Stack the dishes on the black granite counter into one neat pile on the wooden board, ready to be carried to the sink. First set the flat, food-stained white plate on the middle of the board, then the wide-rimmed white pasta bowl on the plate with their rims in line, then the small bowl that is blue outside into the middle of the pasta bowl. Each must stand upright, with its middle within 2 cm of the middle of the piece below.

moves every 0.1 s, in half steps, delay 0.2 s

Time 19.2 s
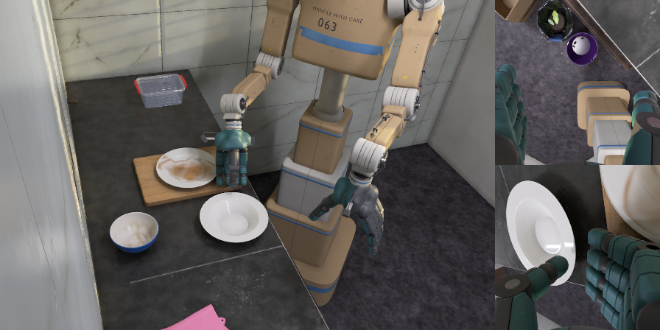C540 R511780561506581442492558581026t500473680i543525684m514525684r486525684l457525684e543724676 L594751486500600501409500542157t500597680i543407683m514407683r486407683l457407683e635687559

hold
hold
R498498499
R497498501
hold
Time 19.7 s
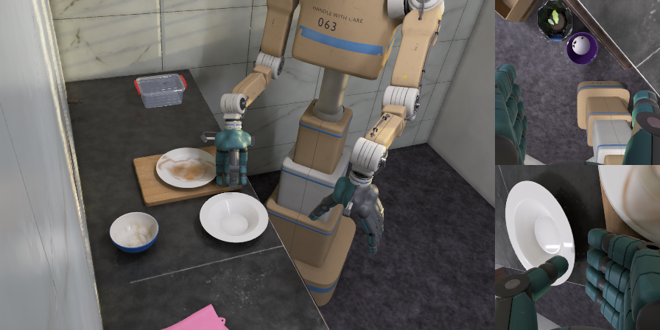C540 R511779561505581442492558581026t500473680i543525684m514525684r486525684l457525684e543724676 L594751487500600501409500542157t500597680i543407683m514407683r486407683l457407683e635687559

R501496503
hold
hold
R503508492500502500500
R506524480498504499500
R507528471498504499500
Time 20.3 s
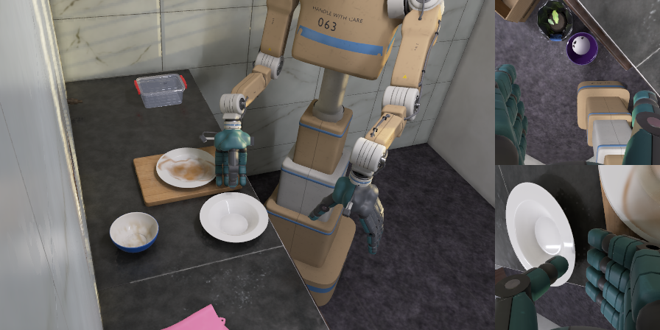C540 R511779561505581442492558581026t500473680i543525684m514525684r486525684l457525684e542724676 L594751487500600501409500542157t500597680i543407683m514407683r486407683l457407683e635687559

R505524465497504501500
R505514465
R505506470497500501500t500501500i500498500m500498500r500498500l500498500
R503500473496500500500t500502500i500499500m500499500r500499500l500499500
R501498479493500500500t500501500i500499500m500499500r500499500l500499500
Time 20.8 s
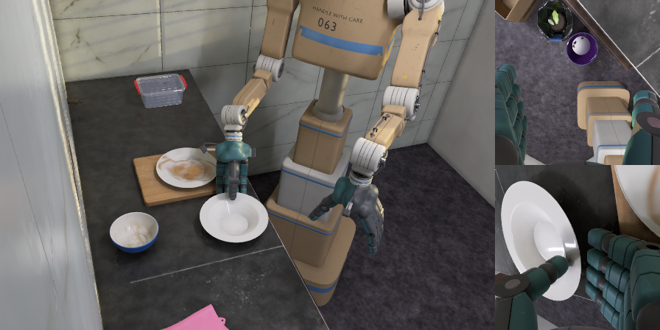C540 R512786552504580441495559580026t500473680i543525684m514525684r486525684l457525684e543724669 L594751486500600501409500542157t500597680i543407683m514407683r486407683l457407683e635687559

R501492491486500500500t500502500i500499500m500499500r500499500l500499500
R501486503477500499500t500506498i500497499m500497499r500497499l500497499
R502486508479500499500t500501500i500499500m500499500r500499500l500499500
Rt500503499i500498500m500498500r500498500l500498500
Rt500499500i500499500m500499500r500499500l500499500
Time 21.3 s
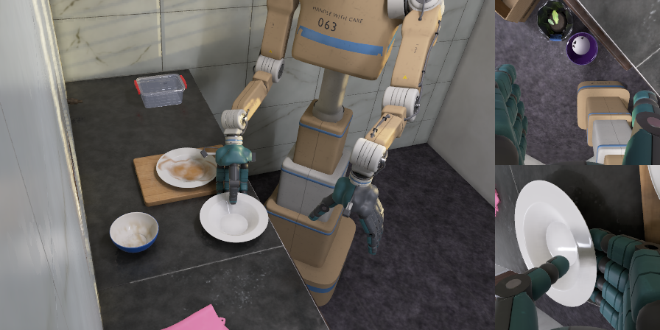C540 R512785548504572431495569572021t500476680i543522683m514522683r486522683l457522683e543724670 L594751486500600501409500542157t500597680i543407683m514407683r486407683l457407683e635687559

Rt500500501m500499500r500499500
Rt500504501i500495500m500501500r500501500l500495500
Rm500501500r500501500
Rt500505500i500495500m500501500r500501500l500495500
R501496503t500506500i500494500m500501500r500501500l500494500
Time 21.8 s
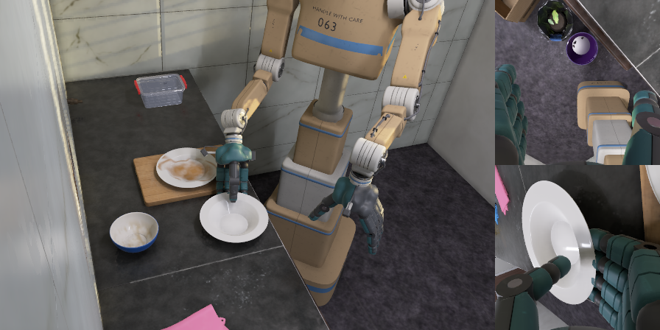C540 R512785548505571429495571571018t500478681i543521684m514521684r486521684l457521684e543724671 L594751486500600501409500542157t500597680i543407683m514407683r486407683l457407683e635687559

Rt500506500
Rt500505500
Rt500505500i500494500l500494500
Rt500506500
hold
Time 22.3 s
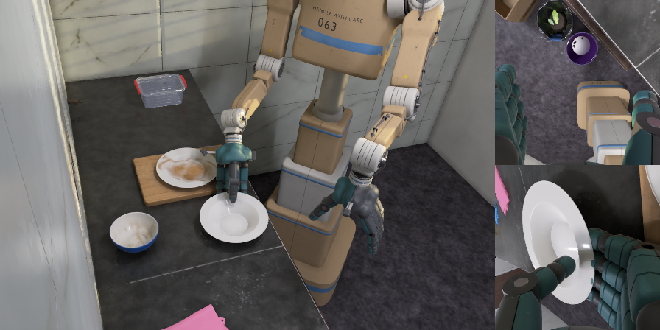C540 R512785548505571429495571571010t500485681i543520684m514520684r486520684l457520684e543724671 L594751487500600501409500542157t500597680i543407683m514407683r486407683l457407683e635687559

Ri500494500l500494500
hold
hold
Rt500502499i500498499m500498499r500498499l500498499
Rt500510496i500494498m500495498r500495498l500494498
Rt500517492i500491497m500491497r500491497l500491497
Rt500520490i500490497m500490497r500490497l500490497
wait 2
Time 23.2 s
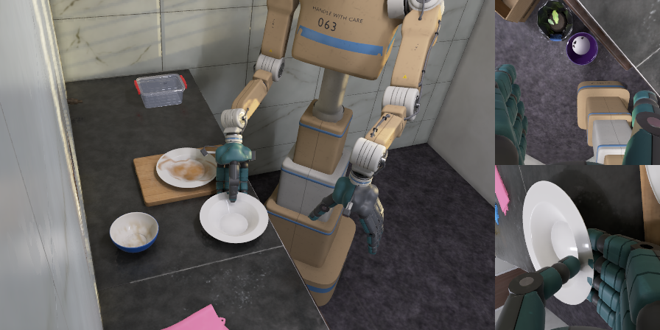C540 R512785548505571429495571570000t500492680i543517683m514517683r486517683l457517683e543724671 L594751486500600501409500542157t500597680i543407683m514407683r486407683l457407683e635687559

hold
R502496504l500492497
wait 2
R503490507487500499500
R503484507472498496500
R502482508466498497500
R501478506464500496500
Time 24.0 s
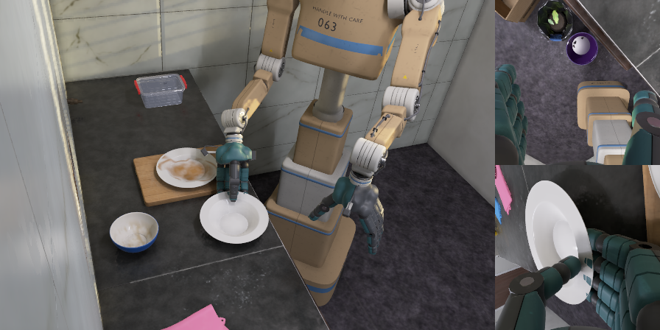C540 R513784548505567426495574567000t500492680i543516683m514516683r486516683l457516683e544724672 L594751486500600501409500542157t500597680i543407683m514407683r486407683l457407683e635687559

R501478506464500496500i500492497m500492497r500492497l500492497
R500478504463500498500
R498474503463500498500
R500468504463500498500
R500460504463500498500
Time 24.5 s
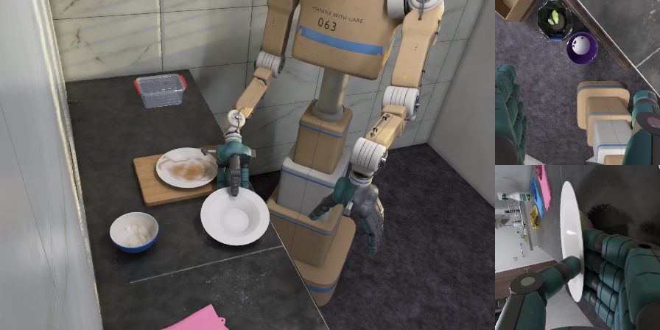C540 R513779548507540409498591540000t500493679i543515683m514515683r486515683l457515683e544725680 L594751487500600501409500542157t500597680i543407683m514407683r486407683l457407683e635687559

R498448503463500498500
R494432510469500497500
R486424522476500497500
R468432546
R454448568493498500500
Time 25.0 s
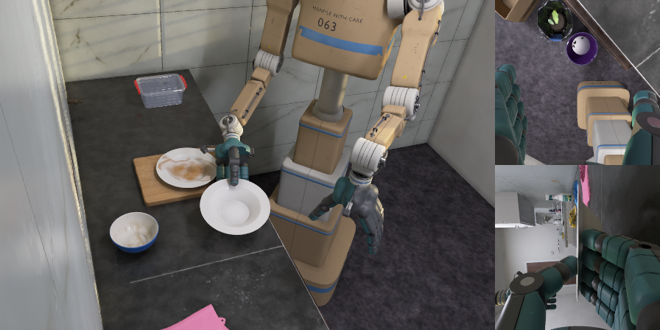C540 R511766550507510401500599510000t500492680i543515683m514515683r486515683l457515683e542724685 L594751486500600501409500542157t500597680i543407683m514407683r486407683l457407683e635687559

R444472580
R441486581
R440494583
R443494582493500500500
R442494584
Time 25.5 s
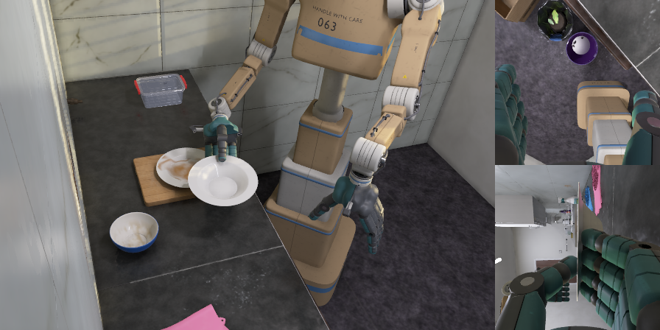C540 R499758567508508401500600508000t500491680i543515683m514515683r486515683l457515683e534721700 L594751487500600501409500542157t500597680i543407683m514407683r486407683l457407683e635687559

R442494584
R442496584496498500500
R442496584
R441500581
R442506579494500498500
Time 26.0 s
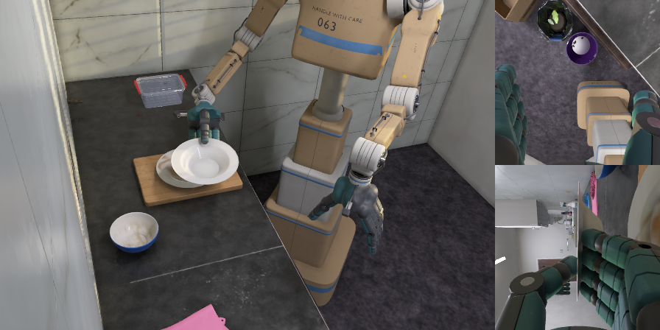C540 R482758590509507401500600507000t500492680i543515683m514515683r486515683l457515683e521713714 L593751487500600501409500542157t500597680i543407683m514407683r486407683l457407683e635687559

R449512572
R459512561t500519489
R477506535
hold
hold
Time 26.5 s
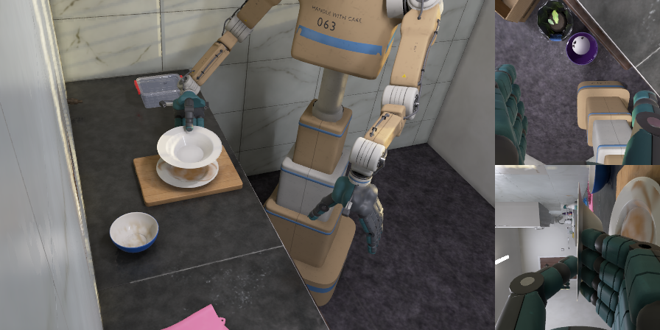C540 R466761611510506401500600506000t500492680i543515683m514515683r486515683l457515683e511706719 L593751487500600501409500542157t500597680i543407683m514407683r486407683l457407683e635687559

hold
hold
R502496501494500501500
R503508499
R503532492502500501500
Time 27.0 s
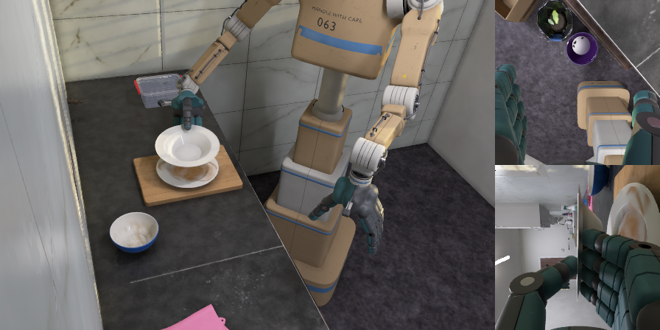C540 R466762611509505401500600505000t500492680i543515683m514515683r486515683l457515683e511707719 L594751487500600501409500542157t500597680i543407683m514407683r486407683l457407683e635687559

R502546489509500501500
R502546494517500504500
R503536499526500504500
R502524504531500503500
R502514504534500503500
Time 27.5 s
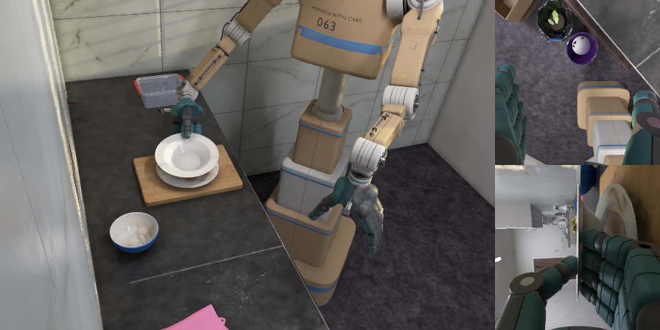C540 R466773609509515402498599515000t500492680i543515683m514515683r486515683l457515683e511709715 L593751487500600501409500542157t500597680i543407683m514407683r486407683l457407683e635687559

R503512502536500504500
R503510499537500505500t500509496i500496499m500497499r500497499l500496499
R501508498537500505500t500499501i500499500m500499500r500499500l500499500
R499504497535502505500t500498501i500501500m500501500r500501500l500501500
R501500498533502504500t500497500i500501499m500501499r500501499l500501499
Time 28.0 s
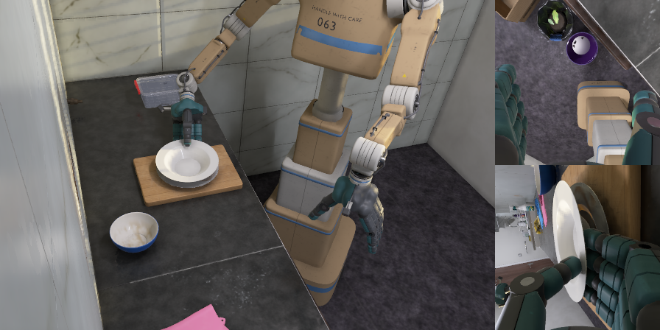C540 R467778610509544411496590544000t500493679i543515683m514515683r486515683l457515683e510705720 L594751487500600501409500542157t500597680i543407683m514407683r486407683l457407683e635686559

R502498501525500502500t500497500i500502499m500502499r500502499l500502499
Rt500497500i500502499m500502499r500502499l500502499
R501498503t500488500i500504500m500506500r500506500l500504500
Rt500486500i500503500l500503500
Rt500486501i500500501m500503501r500503501l500500501
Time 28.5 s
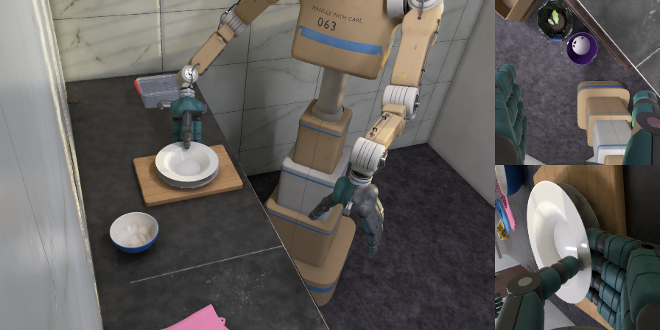C540 R466779609507564424494577564003t500489679i543518683m514518683r486518683l457518683e507703721 L594751487500600501409500542157t500597680i543407683m514407683r486407683l457407683e635686559

Rt500493501i500497501m500499501r500499501l500497501
Rt500498500m500498500r500498500
R506496499t500501500i500497500m500498500r500498500
hold
Ri500499500m500499500r500499500l500499500
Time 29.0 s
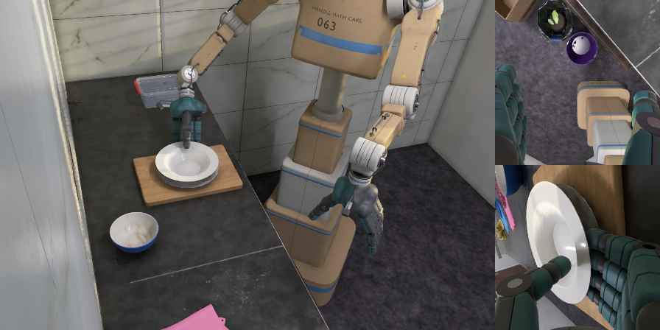C540 R466779609507564424494577564017t500477680i543520684m514520684r486520684l457520684e507703721 L593751487500600501409500542157t500597680i543407683m514407683r486407683l457407683e635687559

hold
hold
R502496515503500502500 L501476477491500504500
R500496531506500502500 L499454450482498505500
R499494539504500500500 L498436432479498508500
R498488544504500500500t500497501i500503500m500503500r500503500l500503500 L499430428476498508500
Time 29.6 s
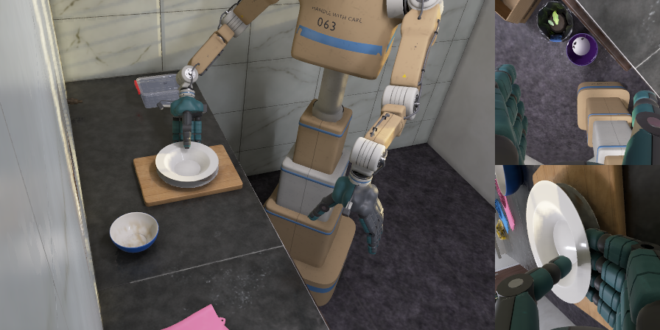C540 R466779610507565424493576565015t500478680i543519684m514519684r486519684l457519684e507702722 L593749485499600498409500542157t500597680i543407683m514407683r486407683l457407683e635686559

R498468551i500504500m500504500r500504500l500504500 L500424426473498509500
R496446547503500502500t500497500i500503500m500503500r500503500l500503500 L500422429475498510500
R490436515505496503500t500493500i500507500m500507500r500507500l500507500 L501422432476498508500
R482434472506490506500 L501418435474498507500
R474438436506488509500 L500418436476498508500
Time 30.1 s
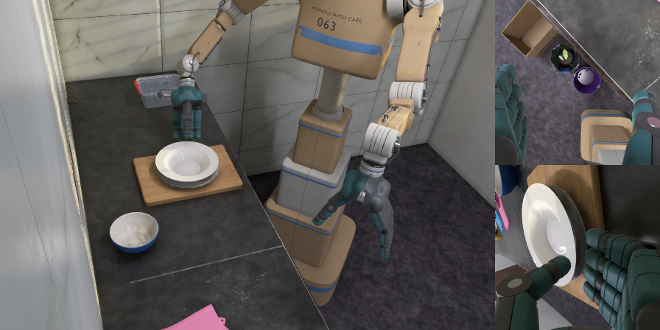C540 R465772623506569428493572569020t500476680i543522684m514522684r486522684l457522684e502689734 L592729462491596474408502540157t500597680i543407683m514407683r486407683l457407683e637676551

R469446419508488510500 L502418437476498508500
R469448414505490510500t500498500 L505422448477498507500
R471444415504492512500 L506430461480498506500
R473442419504494512500 L506454480
R476440418504498509500 L505482496
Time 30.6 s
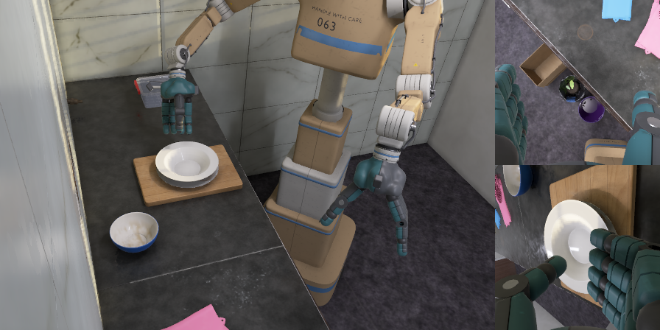C540 R458759606508573433481568571031t500470680i543527684m514527684r486527684l457527684e492689722 L591710446487589456407505538157t500597680i543407683m514407683r486407683l457407683e638670548

R477440417504500509500
R480438416502502508500
R482438417502504508500
R482436420502508508500
R487434420500510507500
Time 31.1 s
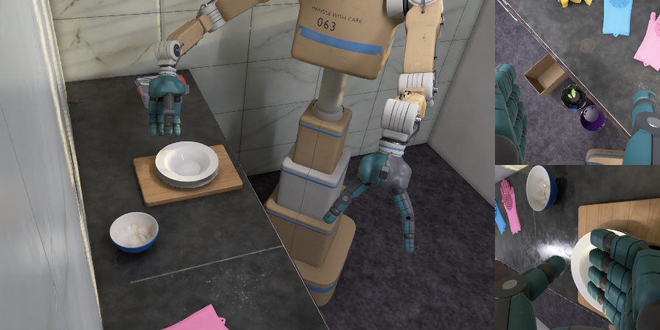C540 R450742581503577436474563573032t500470680i543528684m514528684r486528684l457528684e483692698 L591704443485586452407505537157t500597680i543407683m514407683r486407683l457407683e639668547

R488432421501510506500
R488432421501512503500
R490432420501514503500
R493432422502514501500
R496430421503516499500
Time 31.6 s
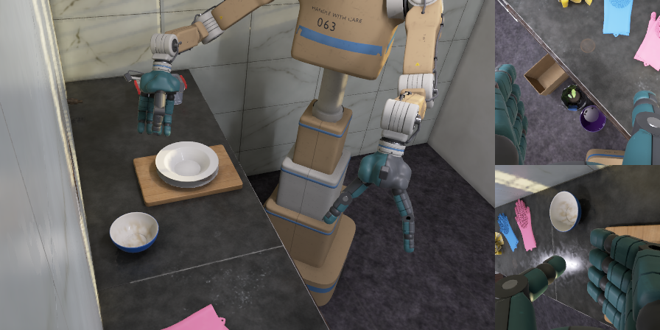C540 R445725559494578437478560577032t500470680i543528684m514528684r486528684l457528684e481692674 L591705443485586452407505537157t500597680i543407683m514407683r486407683l457407683e639669547

R496430421505520496500
R497430420506522494500
R498432418511524490500
R499436419514528485500
R504448431519528481500
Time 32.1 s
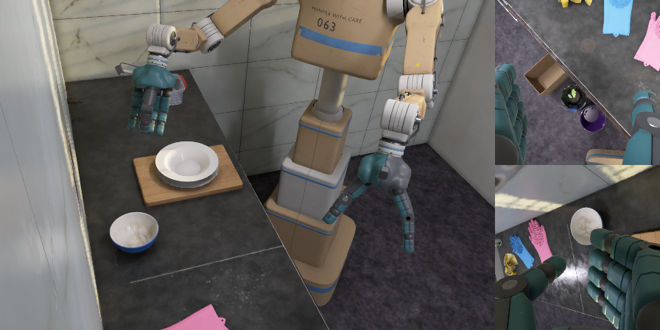C540 R443710539487580442492557581032t500470680i543528684m514528684r486528684l457528684e482686650 L591705443485586452407505537157t500597680i543407683m514407683r486407683l457407683e639669547

R505464448523524479500
R504478474516516486500
R505488496
R502496508500502500500
hold
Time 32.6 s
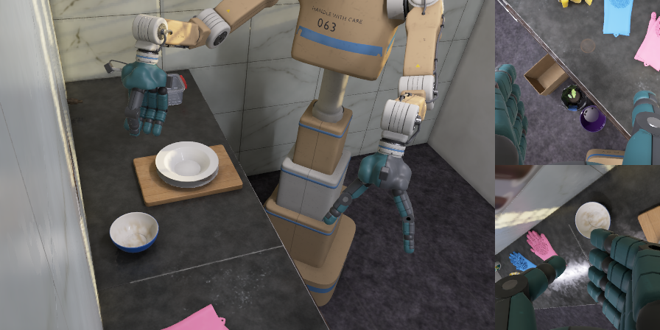C540 R443699522491591460519541589032t500470680i543528684m514528684r486528684l457528684e487664620 L592705443485586452407505537157t500597680i543407683m514407683r486407683l457407683e639669547

hold
R503498502
R503500502 L503502502
R505506503e507496485 L504508505e489494495
R504516505e507506485 L504516505e489504495
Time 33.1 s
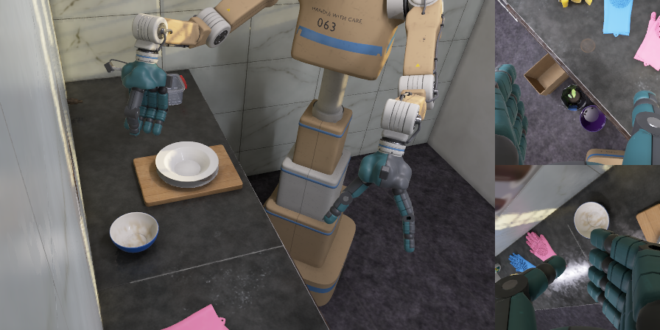C540 R442699522491591459519542589032t500470680i543528684m514528684r486528684l457528684e487664620 L592704443485586452407505537157t500597680i543407683m514407683r486407683l457407683e639669547

R504524505e505514484 L504524505e487510494
R502530504e505518484 L502528504e487516494
R502538504e507526485 L502538504e489524495
R504546505e507532485 L502546504e489530495
R505550503e507534485 L504552505e488532497
